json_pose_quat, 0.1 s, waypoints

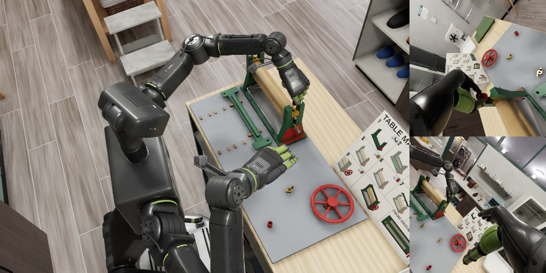R 349 -198 474, 29 17 -94, 81 47 34, 96, tips 15 -12 123, 21 106 124, 4 106 125, -13 107 122, -28 104 102. L 586 143 265, 25 3 -97, -14 99 -1, 5, tips 15 -32 125, 16 -59 126, 7 -45 63, -10 -42 56, -22 -42 51. Base. Camera 161 -618 1310, 6 56 -82, 96 -26 -11
{"right": {"position": [0.349, -0.198, 0.474], "rotation": [0.085, 0.491, 0.854, 0.151], "gripper": 0.096, "thumb": [0.015, -0.012, 0.123], "index": [0.021, 0.106, 0.124], "middle": [0.004, 0.106, 0.125], "ring": [-0.013, 0.107, 0.122], "little": [-0.028, 0.104, 0.102]}, "left": {"position": [0.586, 0.143, 0.265], "rotation": [0.129, -0.068, 0.989, 0.006], "gripper": 0.005, "thumb": [0.015, -0.032, 0.125], "index": [0.016, -0.059, 0.126], "middle": [0.007, -0.045, 0.063], "ring": [-0.010, -0.042, 0.056], "little": [-0.022, -0.042, 0.051]}, "base": [0.000, 0.000, 0.000]}

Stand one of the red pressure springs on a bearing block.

{"right": {"position": [0.348, -0.198, 0.474], "rotation": [0.085, 0.492, 0.854, 0.150]}, "left": {"position": [0.586, 0.144, 0.265], "gripper": 0.001, "thumb": [0.016, -0.044, 0.121], "index": [0.018, -0.049, 0.123], "ring": [-0.011, -0.042, 0.056]}}
